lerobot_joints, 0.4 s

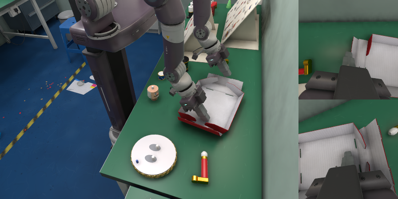R joints 4 42 53 84 -1 -34 0, 482 -217 19, 56 -3 -83, -5 -100 0, 0. L joints -27 49 31 93 34 -27 -12, 495 32 51, 55 1 -83, -6 -100 -5, 0. Torso joints 782. Base. Camera 602 -740 661, -40 58 -71, 87 48 -11
{"right_j1.pos": 4.0, "right_j2.pos": 42.0, "right_j3.pos": 53.1, "right_j4.pos": 84.4, "right_j5.pos": -0.8, "right_j6.pos": -33.7, "right_j7.pos": -0.1, "right_grip.pos": 0, "left_j1.pos": -26.9, "left_j2.pos": 49.3, "left_j3.pos": 31.1, "left_j4.pos": 92.7, "left_j5.pos": 33.7, "left_j6.pos": -27.5, "left_j7.pos": -11.8, "left_grip.pos": 0, "t1.pos": 782.1, "forward.pos": 0.0, "left.pos": 0.0, "turn_left.pos": 0.0}

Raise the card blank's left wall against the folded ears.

{"right_j1.pos": 4.1, "right_j2.pos": 43.0, "right_j3.pos": 53.0, "right_j4.pos": 83.6, "right_j5.pos": -1.2, "right_j6.pos": -33.4, "right_j7.pos": 0.2, "right_grip.pos": 0, "left_j1.pos": -24.2, "left_j2.pos": 53.5, "left_j3.pos": 33.3, "left_j4.pos": 88.6, "left_j5.pos": 27.7, "left_j6.pos": -29.5, "left_j7.pos": -8.0, "left_grip.pos": 0, "t1.pos": 781.7, "forward.pos": -0.2, "left.pos": 0.2, "turn_left.pos": 0.0}
